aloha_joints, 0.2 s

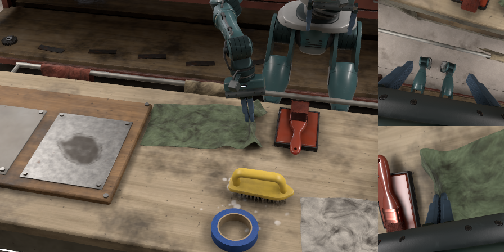R joints 84 16 -68 39 77 -81 15, 685 -169 902, 23 21 -95, 11 -98 -19, 3. L joints 113 18 -86 92 -68 100 -104, 416 25 1058, 0 0 -100, 0 -100 0, 110. Torso joints 317. Camera 1872 -55 1902, -73 -18 -66, -22 98 -2
[1.964, 0.315, -1.508, 1.600, -1.187, 1.737, -1.810, 1.00, 1.459, 0.286, -1.184, 0.686, 1.347, -1.418, 0.261, 0.02, 0.317]

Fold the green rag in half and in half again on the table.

[1.964, 0.316, -1.508, 1.600, -1.188, 1.737, -1.810, 1.00, 1.438, 0.360, -1.106, 0.679, 1.413, -1.401, 0.183, 0.04, 0.317]
